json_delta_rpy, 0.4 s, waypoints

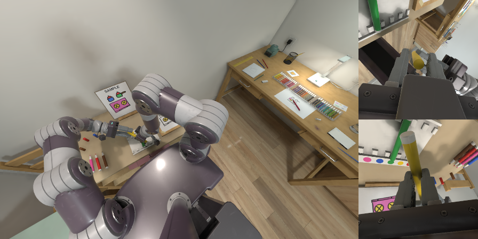R 359 -26 154, 43 38 -82, -46 87 16, 16. L 413 -1 165, -57 -65 -50, -2 -60 80, 34. Base. Camera -8 -43 859, 36 -32 -88, -66 -75 0

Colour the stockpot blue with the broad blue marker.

{"right": {"position": {"x": -15.4, "y": -8.0, "z": -7.2}, "rotation": {"roll": -0.4, "pitch": 0.4, "yaw": -0.5}, "grip": 0.00}, "left": {"position": {"x": 11.6, "y": 13.5, "z": 9.6}, "rotation": {"roll": -0.1, "pitch": 0.1, "yaw": 0.0}}}
